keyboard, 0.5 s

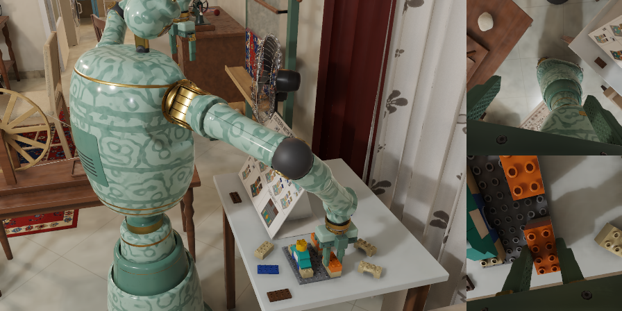R 281 889 958, 0 100 -1, 97 0 23, 30. L -191 447 1578, 0 100 1, 65 1 -76, 110. Base. Camera 932, -1 49 87, 100 1 0

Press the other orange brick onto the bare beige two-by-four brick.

R> r10 z12
